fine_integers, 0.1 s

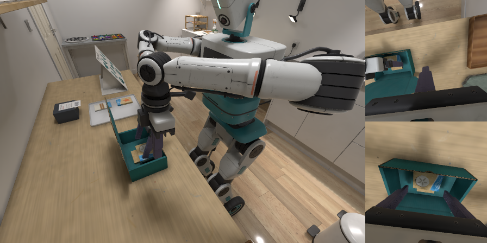R 513 10 866, 38 0 -93, 1 100 0, 119. L 498 220 1021, 9 0 -100, 1 100 0, 0. Base. Camera 579 553 1404, -35 -71 -61, -89 45 0
51346,1025,86601,125,27544,-11,11883,49820,21951,102106,159,30549,-14,0,0,0,0

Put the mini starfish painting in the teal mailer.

51175,-853,90858,789,27544,-147,11883,49776,21942,102141,160,30540,-12,10,0,5,3
